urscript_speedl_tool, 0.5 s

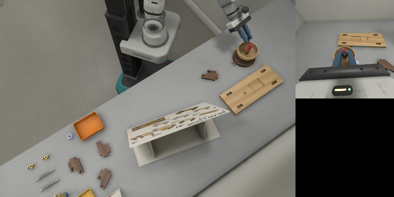R 437 1064 742, 54 57 -62, -76 0 -66, 19. Camera 2078, -5 93 38, 100 6 0

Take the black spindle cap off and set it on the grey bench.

speedl(in_tool([-0.209, 0.024, -0.008, -0.26, 0.01, 0.19]), a=5)
rq_move(253)
